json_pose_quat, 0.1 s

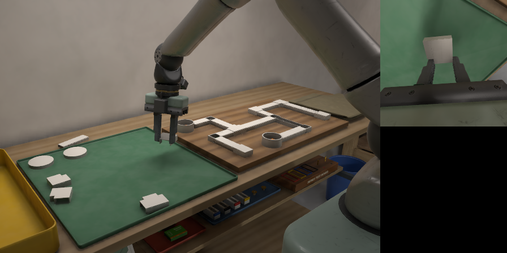R 581 130 87, -7 13 -99, -88 -48 0, 34. Camera -166 642 477, 72 -58 -37, -63 -78 1
{"arm": {"position": [0.581, 0.130, 0.087], "rotation": [0.039, -0.858, 0.509, 0.063], "gripper": 0.034}}

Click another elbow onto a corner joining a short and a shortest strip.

{"arm": {"position": [0.597, 0.088, 0.086], "rotation": [0.034, -0.893, 0.444, 0.066], "gripper": 0.028}}
